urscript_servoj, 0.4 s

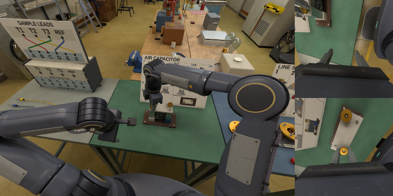R joints -23 43 22 79 149 -76 116, 457 44 133, 0 0 -100, -89 -46 0, 24. L joints 68 40 126 134 126 -88 -15, 289 170 153, 30 -4 -95, -95 0 -30, 70. Torso joints 496. Base. Camera 52 13 629, 68 10 -73, 14 -99 0
servoj([-0.4086, 0.7504, 0.3779, 1.3837, 2.6084, -1.3283, 2.0165]) # right
rq_move(199) # right
servoj([1.1857, 0.6958, 2.2046, 2.3349, 2.2000, -1.5290, -0.2627]) # left
rq_move(92) # left
set_torso([0.496])
set_base([0.000, 0.000, 0.0000])

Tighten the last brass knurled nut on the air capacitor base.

servoj([-0.4134, 0.7483, 0.3703, 1.3843, 2.6145, -1.3284, 2.0529]) # right
rq_move(164) # right
set_base([0.000, 0.000, 0.0001])
